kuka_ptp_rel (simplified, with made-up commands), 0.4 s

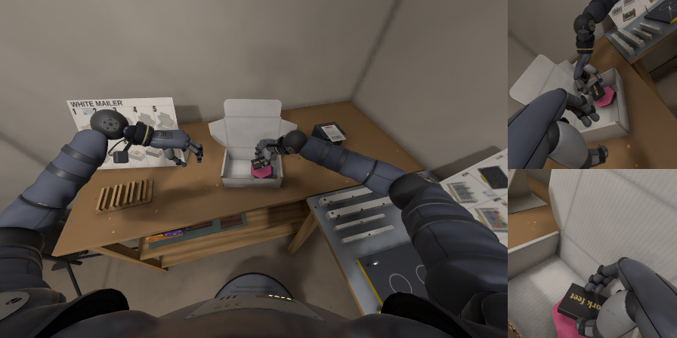R joints 60 30 -74 90 48 -51 48, 596 -25 92, -6 26 -96, 94 33 3, 41, tips 15 17 125, 24 71 125, 7 76 126, -10 43 56, -22 42 51. L joints 35 54 -26 106 96 -72 -41, 495 216 201, 6 -19 -98, -31 93 -21, 37, tips 15 -21 125, 24 -73 125, 6 -73 125, -10 -40 66, -22 -39 59. Torso joints 746. Base. Head 1 52. Camera 126 1 631, 62 1 -79, 1 -100 0

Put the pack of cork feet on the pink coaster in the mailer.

R: PTP_REL {A1 -1.76, A2 -0.74, A3 -1.85, A4 -2.66, A5 -1.74, A6 3.59, A7 0.19}
R: GRIP(26.6)
L: PTP_REL {A1 0.07, A2 0.00, A3 0.01, A4 -0.02, A5 0.04, A6 -0.05, A7 0.03}
L: GRIP(36.3)
